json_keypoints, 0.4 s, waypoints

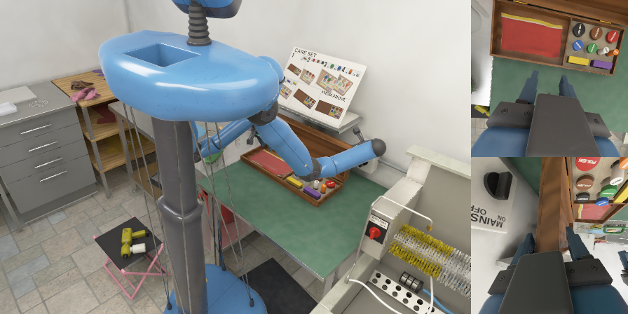R 649 -318 1077, 45 67 -59, -89 32 -31, 65. L 436 -3 1084, 43 -6 -90, -13 -99 0, 44. Base. Camera -717 -802 1949, 63 55 -56, 66 -76 0
{"right": {"points": [595.0, -398.2, 1147.9, 686.6, -331.5, 1090.0, 610.8, -304.0, 1063.8]}, "left": {"points": [384.6, 3.7, 1191.6, 432.0, -34.7, 1083.4, 440.5, 28.8, 1083.6]}, "base": [0.0, 0.0, 0.000]}

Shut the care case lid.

{"right": {"points": [571.5, -395.7, 1141.9, 666.0, -327.5, 1091.0, 592.4, -302.3, 1058.1]}, "left": {"points": [384.3, 4.0, 1191.8, 431.7, -34.4, 1083.6, 440.3, 29.1, 1083.7]}, "base": [0.1, -0.1, 0.001]}
